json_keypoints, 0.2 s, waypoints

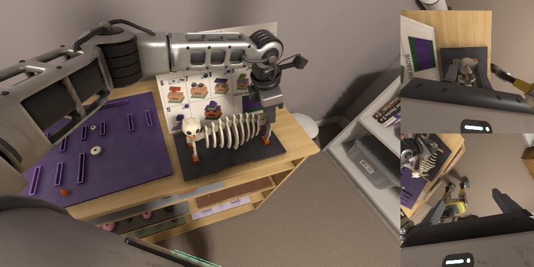R 316 -250 554, 0 0 -100, 0 -100 0, 110. L 518 -71 122, 11 -34 -93, -95 -32 0, 37. Base. Head 17 53. Camera 111 21 506, 58 17 -80, 29 -96 0
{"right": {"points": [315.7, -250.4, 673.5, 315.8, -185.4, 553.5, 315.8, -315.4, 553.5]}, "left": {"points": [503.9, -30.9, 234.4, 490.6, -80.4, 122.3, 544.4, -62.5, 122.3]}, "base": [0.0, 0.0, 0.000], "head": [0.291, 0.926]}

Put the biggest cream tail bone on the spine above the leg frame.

{"right": {"points": [316.1, -250.6, 673.3, 316.1, -185.5, 553.3, 316.1, -315.5, 553.3]}, "left": {"points": [503.8, -30.7, 233.0, 507.3, -74.3, 120.7, 526.8, -67.8, 120.7]}}
